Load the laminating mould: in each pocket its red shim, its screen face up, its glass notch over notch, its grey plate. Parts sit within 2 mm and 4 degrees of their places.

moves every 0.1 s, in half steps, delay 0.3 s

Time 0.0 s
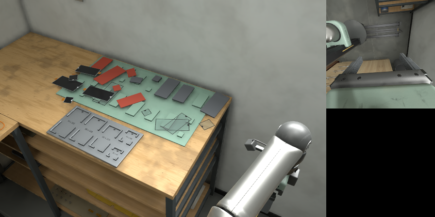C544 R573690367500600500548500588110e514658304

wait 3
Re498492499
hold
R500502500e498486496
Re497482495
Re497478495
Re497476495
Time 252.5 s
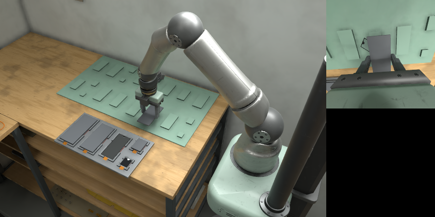C544 R480732489500600501587500451059e513604441

R422500415
R427500419
R443506434
R460510454
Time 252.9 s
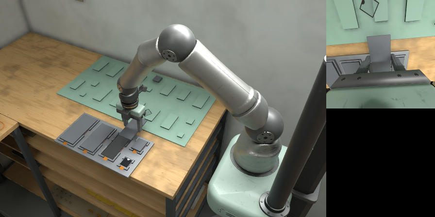C544 R463732469501600500587500451059e507606428

R478510474
R489506488
R495504496
R498502499
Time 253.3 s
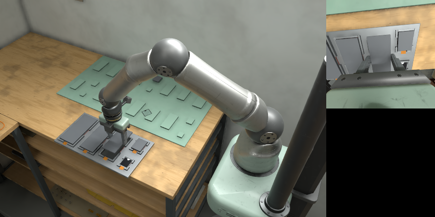C544 R450734455501600501587500451059e502611419

hold
hold
hold
R500512500
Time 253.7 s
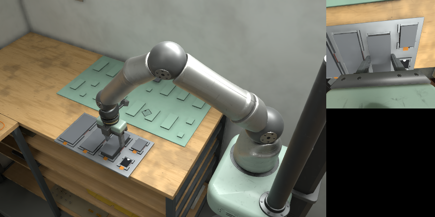C544 R448735453500600500587500451059e501612418

R500524500503500500500
R500522500
R500512500
R500506500
R500502500500500500510
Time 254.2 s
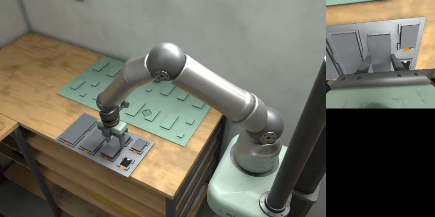C544 R448737453501600501587500451059e500613418

R500500500500500500507
hold
hold
hold
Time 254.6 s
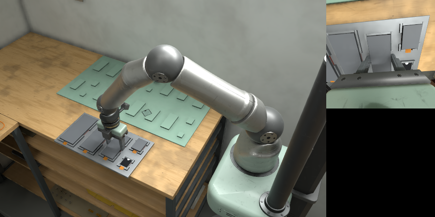C544 R448739453500600501587500451068e499614418

hold
R502486501
R506472508500498500497
R520468535498488499500
R537472565498476496491
R551484586498460496500
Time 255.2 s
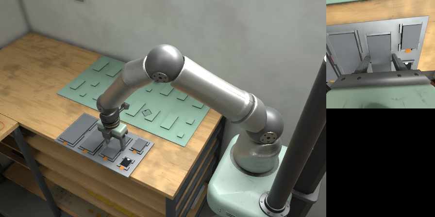C544 R448737453500600501588500452066e501612418

R556494595499446494494
R558500600498440493500
R559500598498438493497
R559498598501440493500
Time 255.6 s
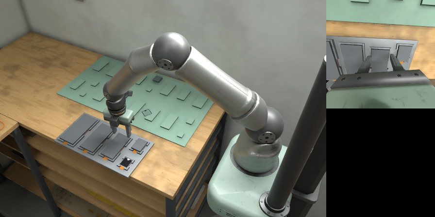C544 R456732466502600501595498469055e505609427

R555498594501444493500
R541500576501454496500
R532500555501466496500
R519500531503480497500
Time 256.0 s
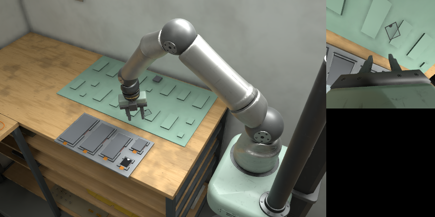C544 R469732488507600502599493515046e510608443

R509500515501490498500
R505500507
hold
R500500500500500500500
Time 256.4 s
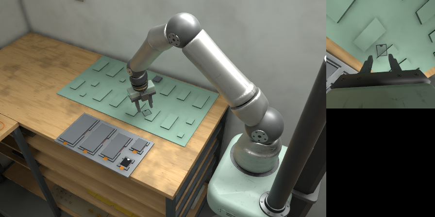C544 R477732501509599505590490541046e513608451

hold
hold
R502518501
R504536501
R504538501
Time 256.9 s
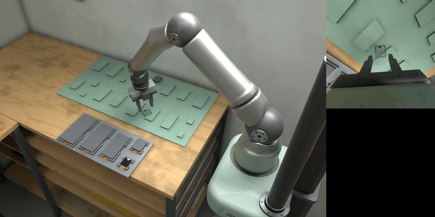C544 R477732502509599505590490543046e513608452

R503528500
R502520501
R502514501
R500506500
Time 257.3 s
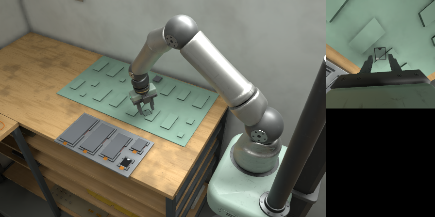C544 R478738502509599505590489543046e511611453

hold
R500500500500500500487
hold
hold
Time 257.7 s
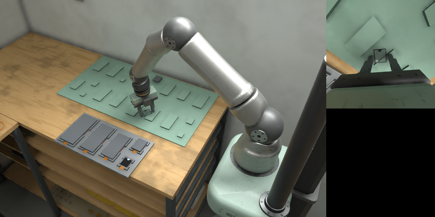C544 R478741502509599505590490543046e510613454

R498500499500500500495
hold
hold
hold
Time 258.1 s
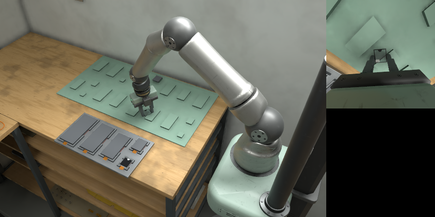C544 R478741502509599505590489542036e510613454

hold
R500486500
R504472495
R525464476502510501500
R546464457503522503500
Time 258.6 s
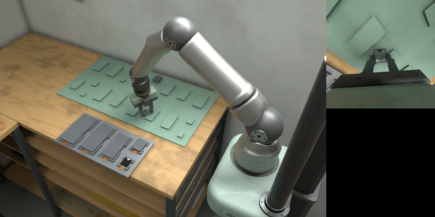C544 R478741502509599505590490543035e510613454

R564476441506542505500
R574492432508562509500
R578500427509570508500
R580500426511570506500
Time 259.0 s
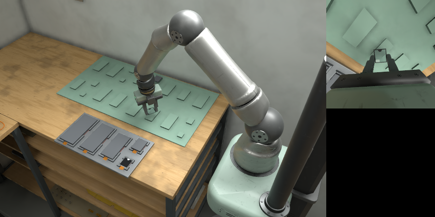C544 R485733495508600506595491531035e515605449

R577500429513568506500
R573502433512562505500
R556510451509542502500
R537516468504524501500
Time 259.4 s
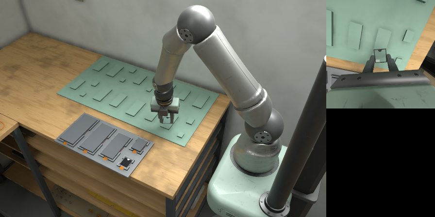C544 R505733477506599512596498471035e521595432

R520514482
R509510492500502500500
R503506497
hold
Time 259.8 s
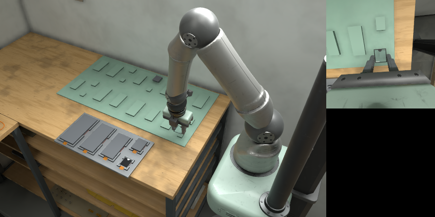C544 R513735469507599515587501451035e521594427

hold
R500512500501500498500
R500524500
R500522500
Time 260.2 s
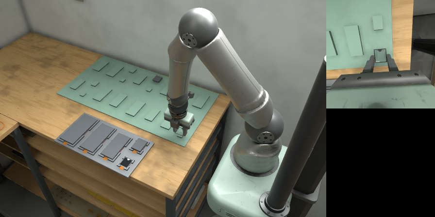C544 R514736468507599515587501451035e521594428

R500512500
R500506500
R500502500500500500510
R500502500500500500507
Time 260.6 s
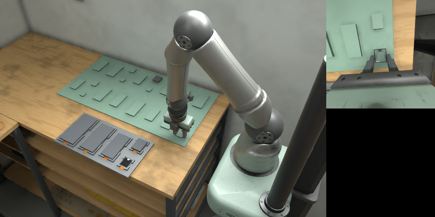C544 R514740468508599515587501451035e518597430

hold
hold
hold
hold
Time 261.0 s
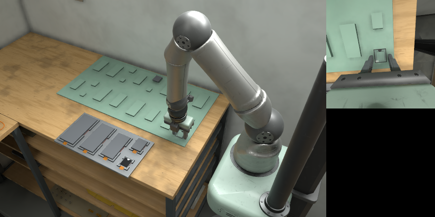C544 R514741468508598515587501451042e517597431

R500500503492500504500
R502502504486500507503
R505502507484500507500
R502500504482500509500
R502500504486500507500
R502500504493500505500
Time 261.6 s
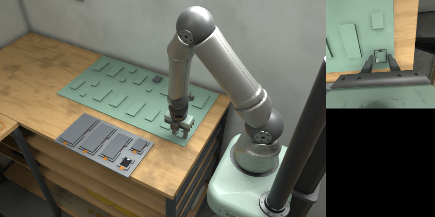C544 R514741469505599510587500451044e521596437

R498500499496500502500
hold
hold
hold
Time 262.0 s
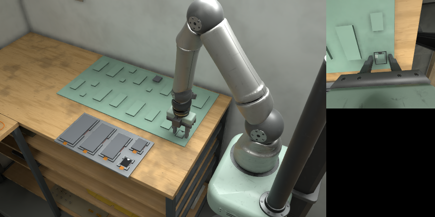C544 R515741470501600501587500451045e527595448

R500500500500500500487
hold
hold
hold
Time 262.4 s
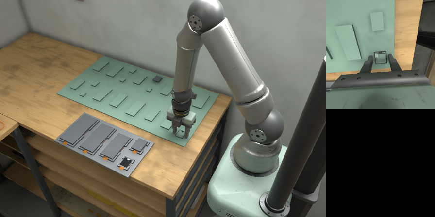C544 R515741470500600500587500451040e528595448

hold
R500500500500500500495
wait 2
R498486499
R494470495
R471462479
R445462463
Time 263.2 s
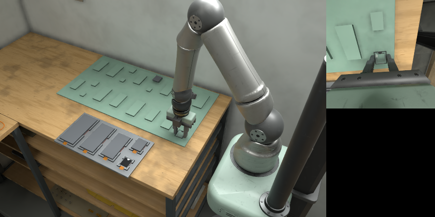C544 R515741470500600500587499451035e528595448

R423476449
R410494439
R404500437
R406500435
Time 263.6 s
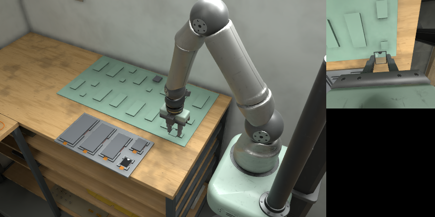C544 R506733464500600500587500451035e529591437

R406500435
R406502435
R409502438
R413502442
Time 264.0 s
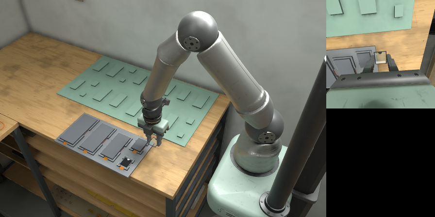C544 R482732448501600500587499451035e518595420

R432508454
R456516469
R477516484
R488510493
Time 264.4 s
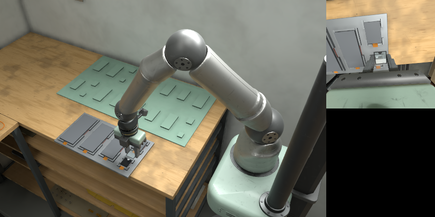C544 R465733436501600500587499451035e512600412

R494504498
hold
hold
hold
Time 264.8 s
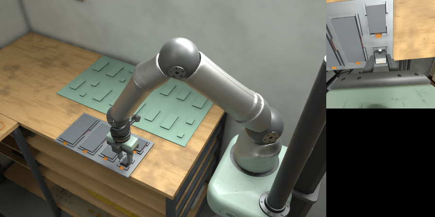C544 R460736433500600500587499451035e508604409

hold
R500514500
R501524498501500498500
R500522500
R500514500
hold
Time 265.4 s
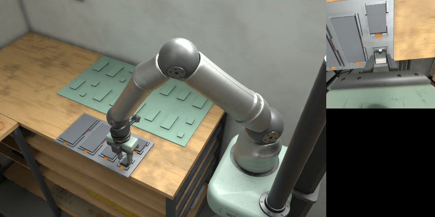C544 R460738433501600500587499451035e507606409

hold
R502504501500500500510
R502504501500500500507
hold
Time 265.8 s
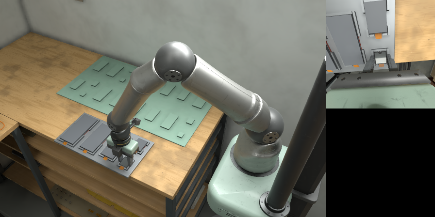C544 R460740433501600500587499451035e506607410

R500500500
hold
hold
hold
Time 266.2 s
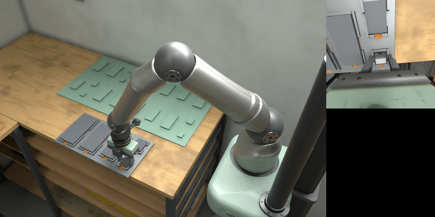C544 R460741433501600500587500451042e506607410

R502484504
R503466515
R510462550
R517468584
R523482607
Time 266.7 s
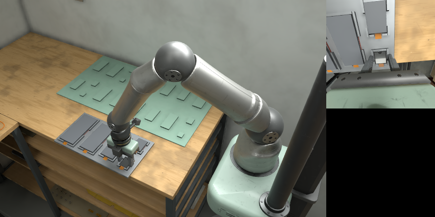C544 R460739433501600500587499451042e506606410

R527492618
R526498623
R525500624500500500503
R525500624
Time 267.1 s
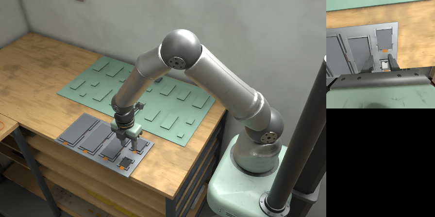C544 R465732453501600500587499451042e510602422

R526498623
R527498621500502500500
R526500623
R525500624
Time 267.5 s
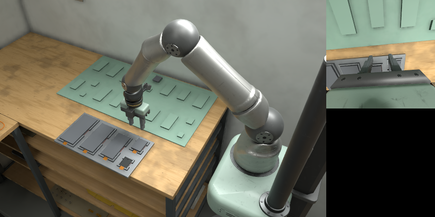C544 R470732477501600500587499451045e510604435

R526498623
R526498623
R526500623
R524500621
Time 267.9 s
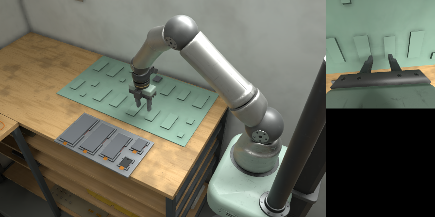C544 R476732505501600500587499450045e511610451

R526498623
R526498623
R526500620502502501500
R521500600
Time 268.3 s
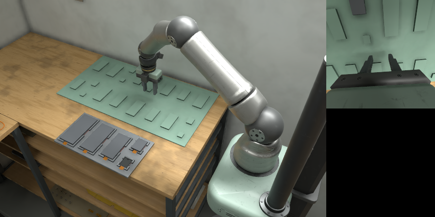C544 R482731536501600499587499450045e515622471

R516500575
R507498545
R504500524
hold
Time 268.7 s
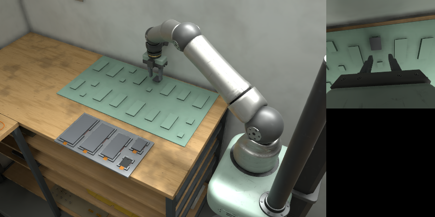C544 R488731560501600500586499449045e519636485

R500500503
hold
hold
hold
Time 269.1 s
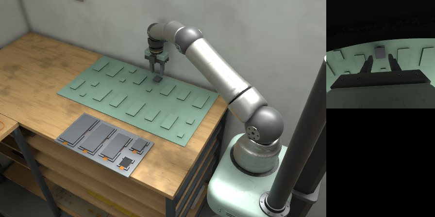C544 R489731564501600500586499449045e520638487

R500518500500498500500
R499536502500496500500
R499538502
R500530500
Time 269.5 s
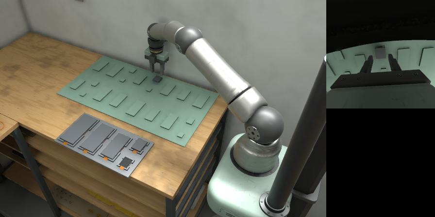C544 R489731565500600500586500449045e520638487

R500520500
R500512500
R500506500
hold
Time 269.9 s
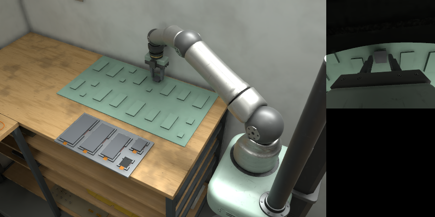C544 R489739565501600500587500451045e520643488

hold
R500500500500500500484
hold
hold
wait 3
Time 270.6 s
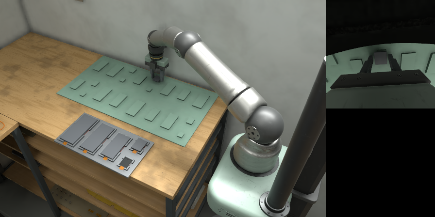C544 R489740565500600500587500451045e520644489

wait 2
R500484497500500500490
R497470487
R492464460
R485468428
